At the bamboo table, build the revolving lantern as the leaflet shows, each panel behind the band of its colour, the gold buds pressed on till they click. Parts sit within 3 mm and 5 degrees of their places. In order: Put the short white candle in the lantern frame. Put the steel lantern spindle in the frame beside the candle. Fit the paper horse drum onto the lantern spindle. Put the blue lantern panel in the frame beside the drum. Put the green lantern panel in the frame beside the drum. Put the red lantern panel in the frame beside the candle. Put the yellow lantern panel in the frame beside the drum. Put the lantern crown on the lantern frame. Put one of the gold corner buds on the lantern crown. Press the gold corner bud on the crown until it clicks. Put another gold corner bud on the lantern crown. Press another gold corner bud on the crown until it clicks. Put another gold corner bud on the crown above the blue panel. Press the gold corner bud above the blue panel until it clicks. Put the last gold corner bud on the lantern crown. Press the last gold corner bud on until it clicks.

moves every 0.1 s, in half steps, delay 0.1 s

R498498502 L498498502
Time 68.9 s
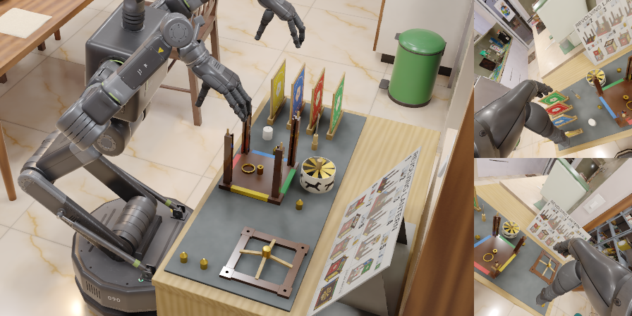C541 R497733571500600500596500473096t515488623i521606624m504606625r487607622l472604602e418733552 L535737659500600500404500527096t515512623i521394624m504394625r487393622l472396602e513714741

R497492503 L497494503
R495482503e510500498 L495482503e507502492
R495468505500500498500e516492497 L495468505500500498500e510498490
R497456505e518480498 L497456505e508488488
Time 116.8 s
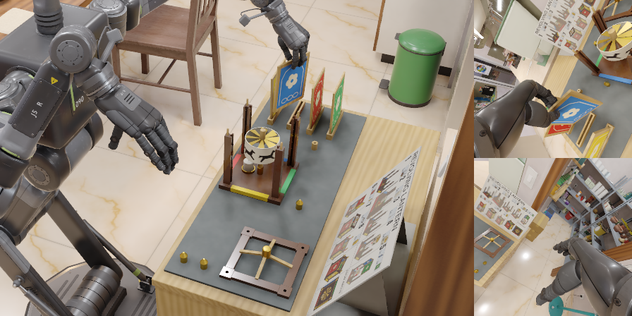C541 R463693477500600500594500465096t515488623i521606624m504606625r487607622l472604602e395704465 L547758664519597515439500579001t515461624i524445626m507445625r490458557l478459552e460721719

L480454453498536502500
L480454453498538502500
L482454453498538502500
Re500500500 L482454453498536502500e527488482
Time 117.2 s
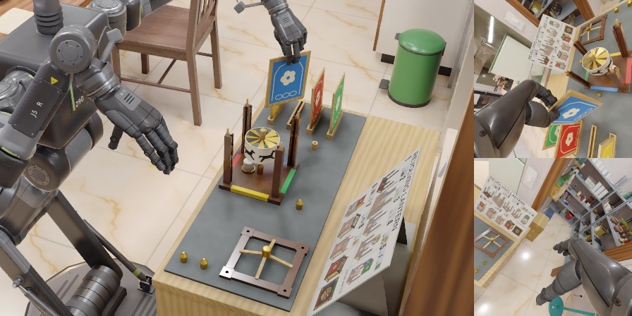C541 R463693477500600500594500465096t515488623i521606624m504606625r487607622l472604602e395704465 L543748654521597508462500593001t515461624i524445626m507445625r490458557l478459552e465720716

L482454453498536502500
L480454455498538500500
L480456453498538500500
L480456453498536502500
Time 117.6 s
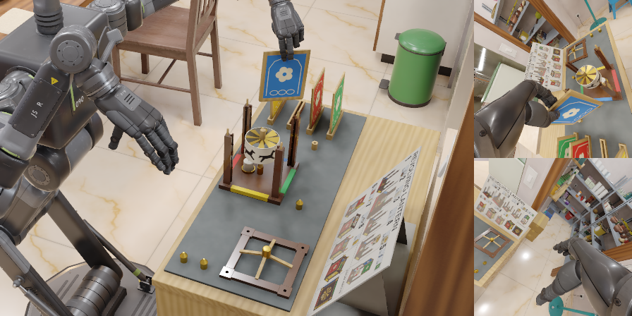C541 R463693477500600500594500465096t515488623i521606624m504606625r487607622l472604602e395704465 L539739644522598501489501599001t515461624i524445626m507445625r490458557l478459552e471718711

L482456455498536502500
L482458455498536502500
L482464453498536500500
L480472455498536500500
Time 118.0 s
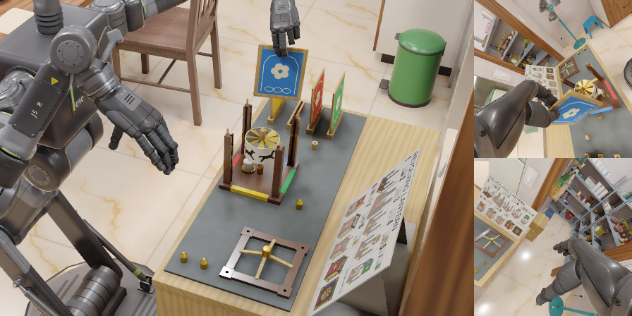C541 R463693477500600500594500465096t515488623i521606624m504606625r487607622l472604602e395704465 L535731634521598495516502599001t515461624i524445626m507445625r490458557l478459552e479716704

L481488457498536502500
L483504459498534502500
L488520472500522500500
L493526487500510500500
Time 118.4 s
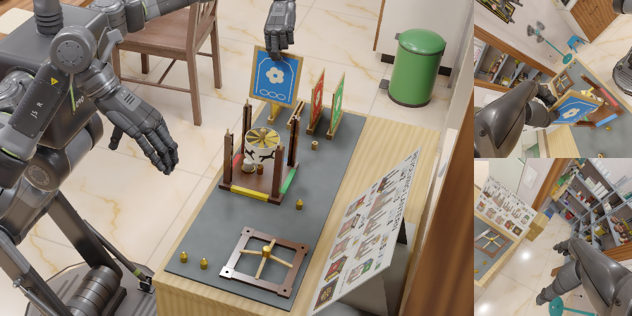C541 R463693477500600500594500465096t515488623i521606624m504606625r487607622l472604602e395704465 L532731625518598489537503593001t515461624i524445626m507445625r490458557l478459552e484716697

L496520499
hold
hold
L498498500
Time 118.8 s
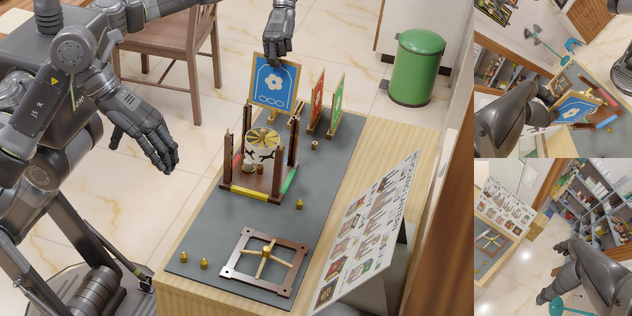C541 R463693477500600500594500465096t515488623i521606624m504606625r487607622l472604602e395704465 L532734625517598489539503592001t515461624i524445626m507445625r490458557l478459552e484717698

hold
hold
hold
hold
hold
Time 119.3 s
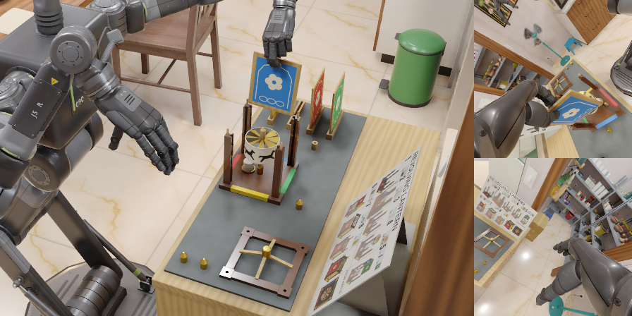C541 R463693477500600500594500465096t515488623i521606624m504606625r487607622l472604602e395704465 L532734625517598489538503592001t515461624i524445626m507445625r490458557l478459552e484717698

L497498503
Le497496503
hold
hold
L500500502
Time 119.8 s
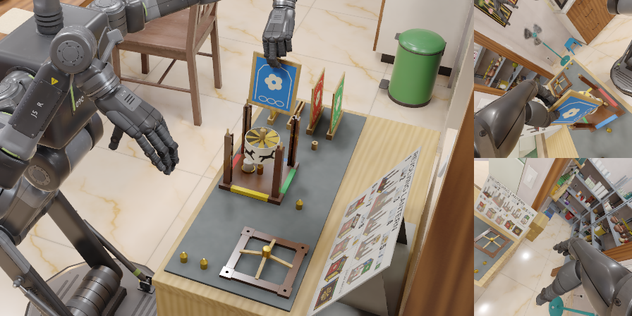C541 R463693477500600500594500465096t515488623i521606624m504606625r487607622l472604602e395704465 L532734625517598489538503592001t515461624i524445626m507445625r490458557l478459552e484717698

L503504503502498500500
L504510501t502492498m499504499
L504512499
L502514500
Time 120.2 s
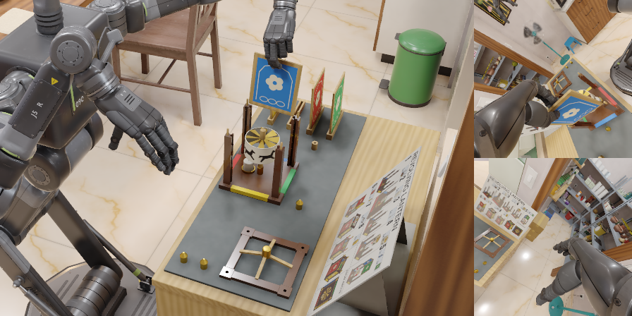C541 R463693477500600500594500465096t515488623i521606624m504606625r487607622l472604602e395704465 L533736625518598490538502593001t515461625i524445626m506445626r490458557l478459552e484717698

L500514500
L491514504497498495500
L481512506496498491500
L483506508496500493500
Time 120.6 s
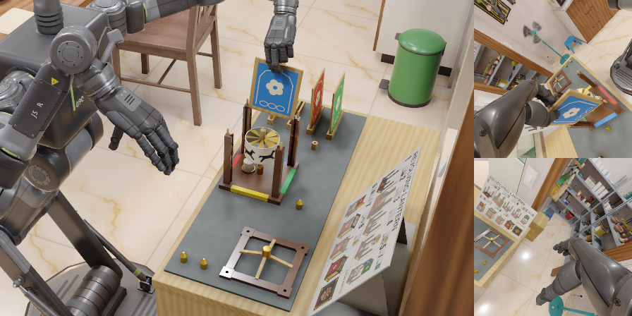C541 R463693477500600500594500465096t515488623i521606624m504606625r487607622l472604602e395704465 L532739625520597489537503593001t515461625i524445626m506445626r490458557l478459552e481719701

L491502504
hold
hold
hold
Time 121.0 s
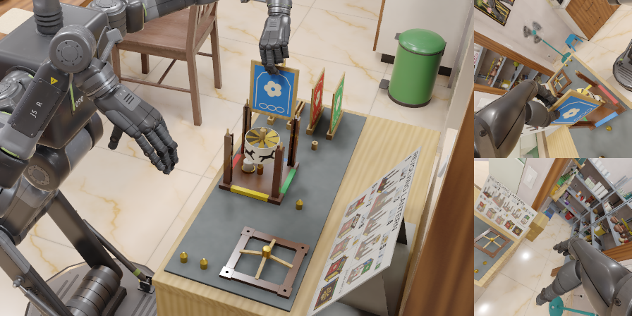C541 R463693477500600500594500465096t515488623i521606624m504606625r487607622l472604602e395704465 L531740626522597488537503593001t515461625i524445626m506445626r490458557l478459552e481720702

Lt500493497
L498500500
L498514500
L498532500500502500500
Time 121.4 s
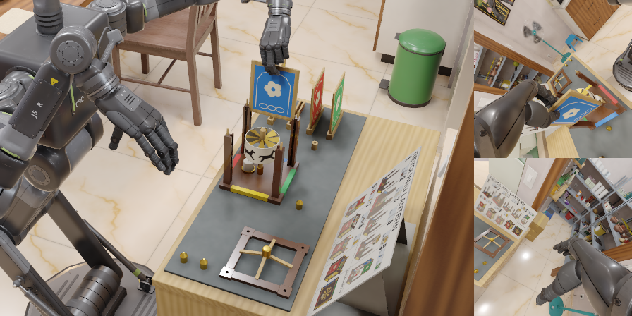C541 R463693477500600500594500465096t515488623i521606624m504606625r487607622l472604602e395704465 L531742626522597488537503593001t515461624i524445626m506445626r490458557l478459552e481720702

L498554502
L498572502e488516513
L498584500
L498590500
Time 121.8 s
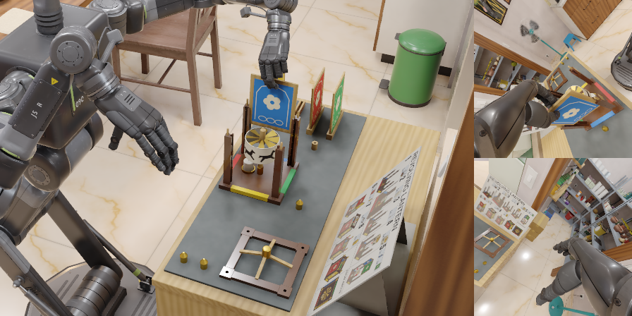C541 R463693477500600500594500465096t515488623i521606624m504606625r487607622l472604602e395704465 L531756626522597488538503592001t515461624i524445626m506445626r490458557l478459552e479724704

L498590500
L498582500
L498566500
L498550502
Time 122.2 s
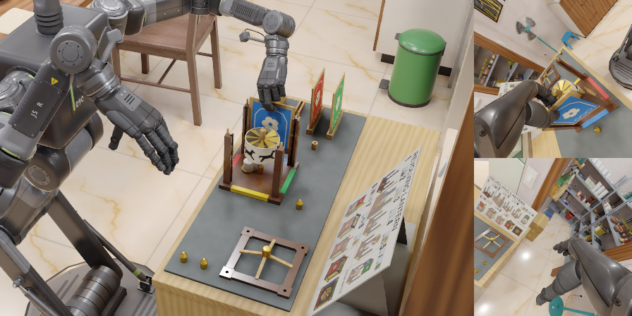C541 R463693477500600500594500465096t515488623i521606624m504606625r487607622l472604602e395704465 L531774626522597488538503592001t515461624i524445626m506445626r490458557l478459552e477729705

L498534500
L498522500
L498508500
L498502500
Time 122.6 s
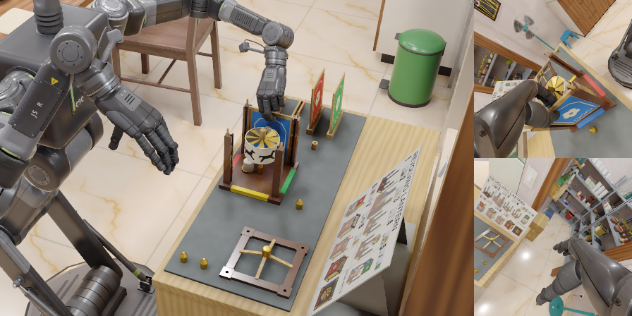C541 R463693477500600500594500465096t515488623i521606624m504606625r487607622l472604602e395704465 L531779626522597488538503592001t515461624i524445626m506445626r490458557l478459552e477731705

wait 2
Lt500495499i500503499m500503499
L498500500t500498500i500501500m500501500
Lt500501500i500499500m500499500
L498498500i500498500m500498500
Lt500502500i500498500m500498500
Lt500502500i500497500m500497500
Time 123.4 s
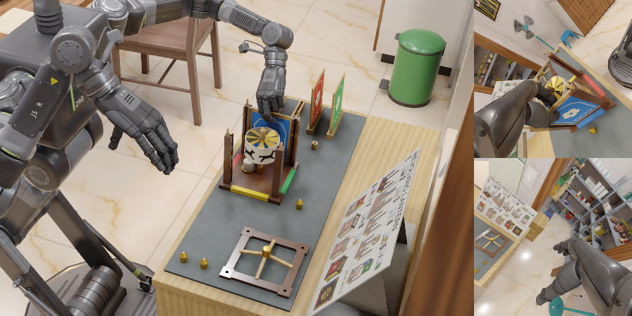C541 R463693477500600500594500465096t515488623i521606624m504606625r487607622l472604602e395704465 L531779626522597488538503592004t515463624i524443626m506444626r490458557l478459552e477731705

Lt500506500i500494500m500494500r500500501l500501501
Lm500494500r500500503l501502503
Lr500501504l501502505
Lm500498499
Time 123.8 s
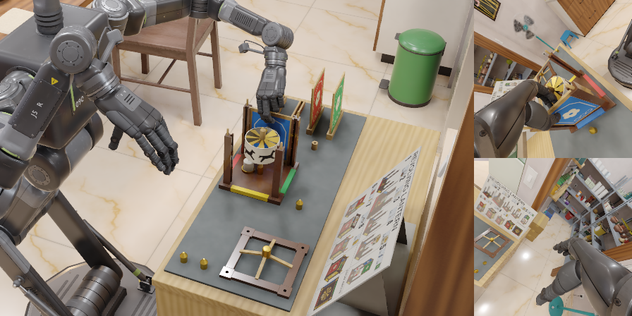C541 R463693477500600500594500465096t515488623i521606624m504606625r487607622l472604602e395704465 L531779626522597488538503592015t515468624i524438626m506438626r490458559l479460554e477731705

Lr500500502l500500503
L500494502t500502500i500498500m500498500r500500502l500500503
L500476502t500506500i500494500m500495500r500500502l500500502
L503456505500496500500m500495500r500500502l500500502e502480502
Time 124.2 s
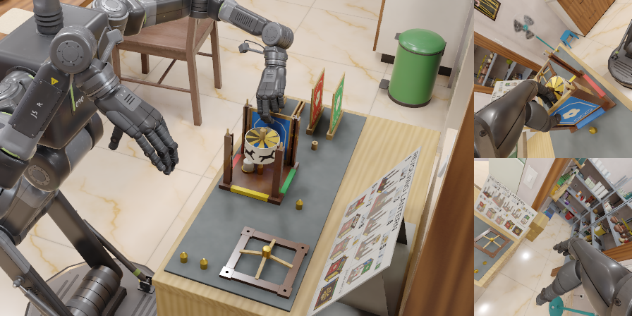C541 R463693477500600500594500465096t515488623i521606624m504606625r487607622l472604602e395704465 L531779626522597488538503592019t515470624i524436626m506436625r490459563l479461558e477731705

L513440514500486500500r500500502
L526436525502476500500
L536448533502468500500r500501501
L538468537500464500500r500501501
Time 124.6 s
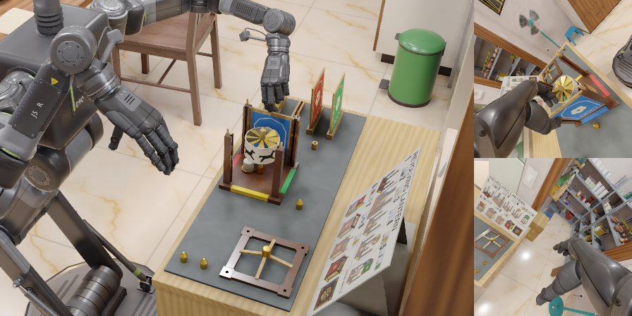C541 R463693477500600500594500465096t515488623i521606624m504606625r487607622l472604602e395704465 L535767629523597491527502596028t515474624i524431626m506432625r490459565l478461559e476726706

L541484540500462500500
L543492540500460500500
L543498538502460500500
L543502538502462500500
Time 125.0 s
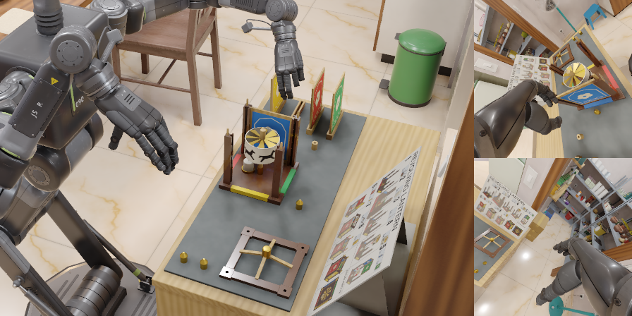C541 R463693477500600500594500465096t515488623i521606624m504606625r487607622l472604602e395704465 L545764638524597498499502600028t515475624i524431626m506432625r490460566l478461559e474725708

L543504540502462498500
L543506538502462498500
L543508538502460500500
L543506538500460500500
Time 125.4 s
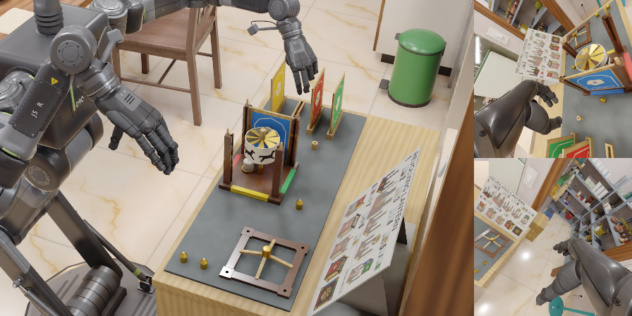C541 R463693477500600500594500465096t515488623i521606624m504606625r487607622l472604602e395704465 L554766646524597506471501596028t515475624i524431626m506432625r490460566l478461559e474725708

L543506538500462498500e505490497
L545506538502462498500e505494495
L543504538502462498500e509500492
L543508538502462500500e510498490
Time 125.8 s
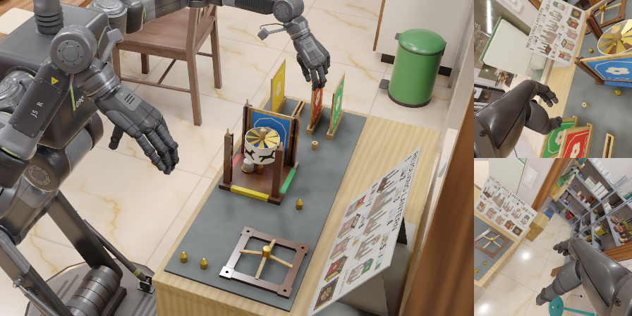C541 R463693477500600500594500465096t515488623i521606624m504606625r487607622l472604602e395704465 L564767654521597513445501584028t515475624i524431626m506432625r490460566l478461559e476724707

L543506540502460500500e512500487
L543506538502460500500e519500482
L543508540502462500500
L545508539502462498500
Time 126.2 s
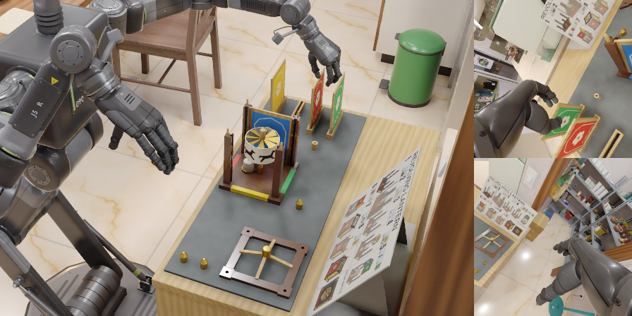C541 R463693477500600500594500465096t515488623i521606624m504606625r487607622l472604602e395704465 L573769663516597519424500564028t515475624i524431626m506432625r490460566l478461559e479724703

L543512538502462498500
L540514534502464500500
L531518530502470500500
L521518520502480498500
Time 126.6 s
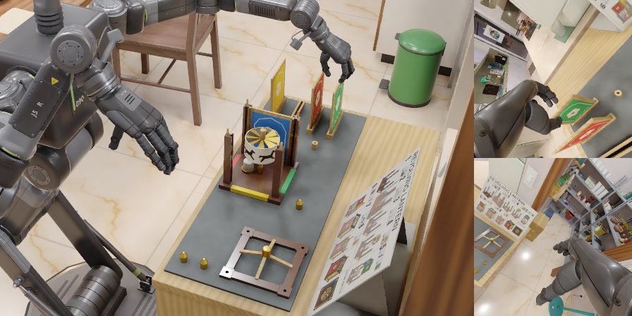C541 R463693477500600500594500465096t515488623i521606624m504606625r487607622l472604602e395704465 L582773671510597523409499542028t515475624i524431626m506432625r490460566l478461559e484725698

L508510510500490498500
L501502504500496500500
hold
hold
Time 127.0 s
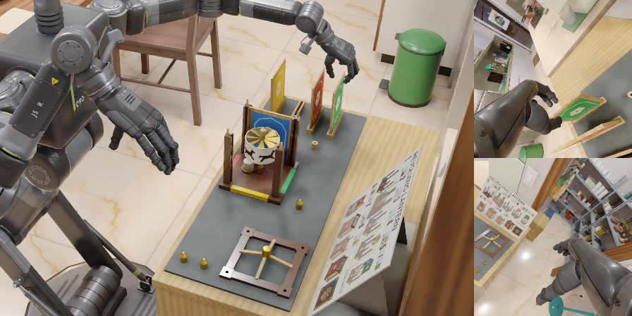C541 R463693477500600500594500465096t515488623i521606624m504606625r487607622l472604602e395704465 L584775673509597524407500536028t515475624i524431626m506432625r490460566l478461559e484726697

hold
hold
L500500500t500499500i500502500
L500514498t500495500i500506500m500505500
L502530498
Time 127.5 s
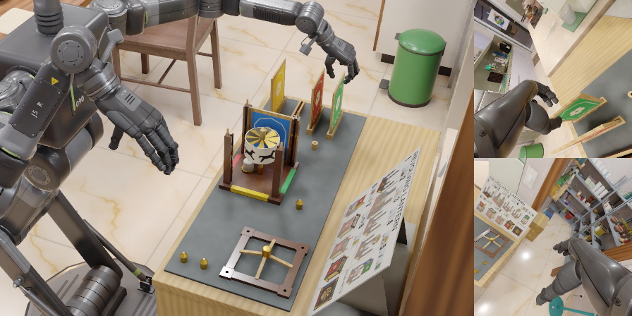C541 R463693477500600500594500465096t515488623i521606624m504606625r487607622l472604602e395704465 L585776673509597524407500536026t515473624i524433626m506432625r490460566l478461559e485726696

L502538498t500495500i500506500m500505500
L500532500t500496500i500505500m500505500
L496520501t500496500m500504500
Lt501492498i499505499m500504499
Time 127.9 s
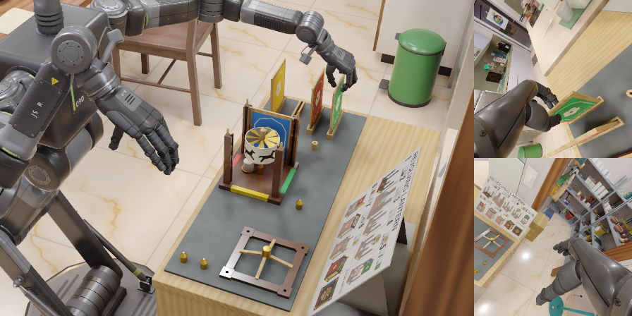C541 R463693477500600500594500465096t515488623i521606624m504606625r487607622l472604602e395704465 L585783672509597524407500536013t515468624i524440626m506439625r490460566l478461559e485729695

Lt500499500i500501500m500501500
Lt500500501i500499500
Lt500502501i500498500
hold
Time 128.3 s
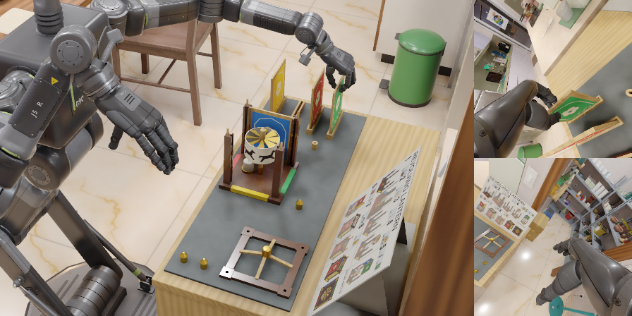C541 R463693477500600500594500465096t515488623i521606624m504606625r487607622l472604602e395704465 L585783672509597524407500536010t515466625i524441625m506440625r490460566l478461559e485729695

L500496498
L500496498
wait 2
Lt500494500i500505500m500505500
hold
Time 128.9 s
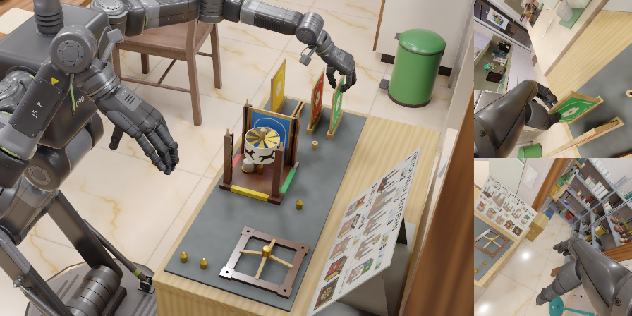C541 R463693477500600500594500465096t515488623i521606624m504606625r487607622l472604602e395704465 L585783672509597524407500536010t515466625i524441625m506440625r490460566l478461559e485729695

Li500505500m500505500
Lt500499500i500504500m500506500
Lt500495498i500502499m500502499
Lt501491497i499503499m500503498r500500497l501500498
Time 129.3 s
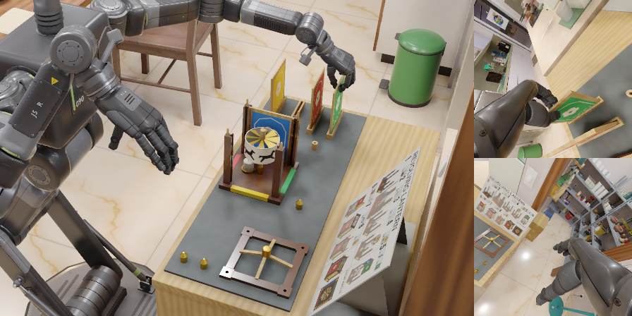C541 R463693477500600500594500465096t515488623i521606624m504606625r487607622l472604602e395704465 L585783672509597524407500536002t515463625i524445626m506446626r490460566l478461559e485729695

Lt501489497m500501498
L498494500i499504499m499504498r500500497l501500497
L498486500r500500497
L498474500t500492497i499505498l500500498
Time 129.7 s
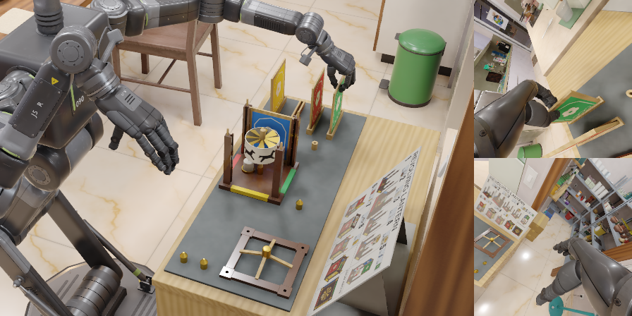C541 R463693477500600500594500465096t515488623i521606624m504606625r487607622l472604602e395704465 L585783672509597524407500536001t515461625i524445626m506444626r490460563l479461557e485729695

L498468500r500500497l500500498
L498466500
L496474501m500504498r500499498l500499498
L496486501
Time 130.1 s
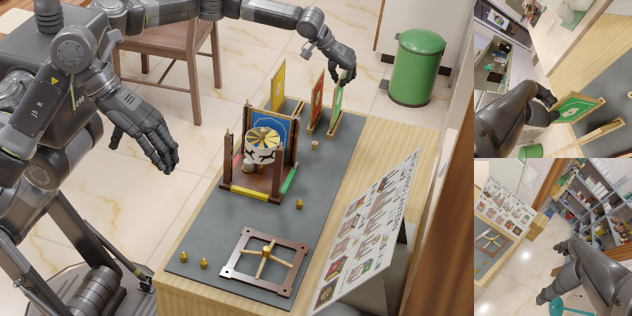C541 R463693477500600500594500465096t515488623i521606624m504606625r487607622l472604602e395704465 L585777672509597524407500536001t515461624i524445625m506445626r490460560l479461555e485727696

L498494500
Lr500499498l500499499
hold
hold
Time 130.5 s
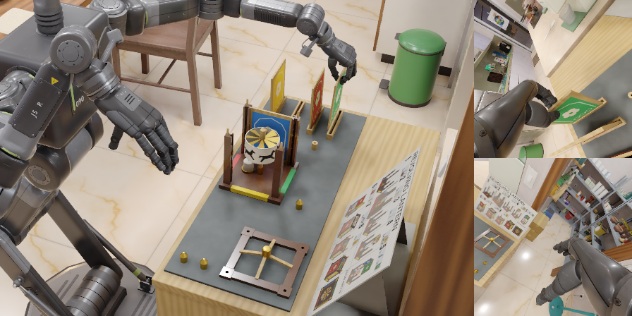C541 R463693477500600500594500465096t515488623i521606624m504606625r487607622l472604602e395704465 L585776672509597524407500536001t515461624i524445625m506445625r490459558l478459553e485727696

L498478498
L495454497e497476505
L489428488
L483412477
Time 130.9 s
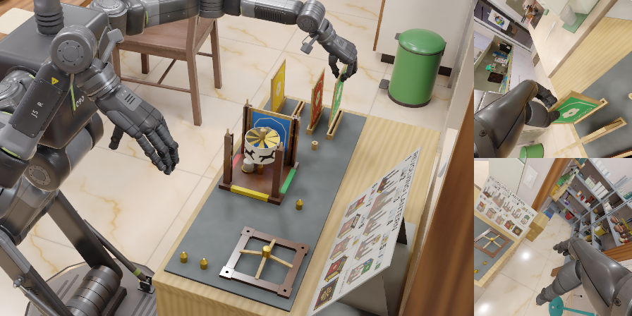C541 R463693477500600500594500465096t515488623i521606624m504606625r487607622l472604602e395705465 L585771672509597524407500536001t515461624i524445625m506445625r490458557l478459553e485723696

L475406460
L466412446
L457422431498500500500
L451432423
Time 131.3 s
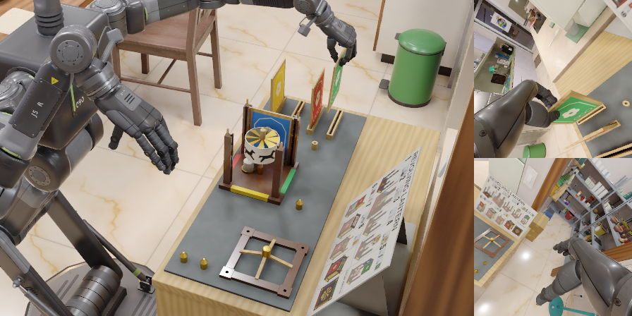C541 R463693477500600500594500465096t515488623i521606624m504606625r487607622l472604602e395704465 L579752663509597524407500536001t515461624i524445625m506445625r490458557l478459553e485717697

L448442417498500500500
L445448416498500500500e509478486
L445450414498500500500e510474481
L445450414
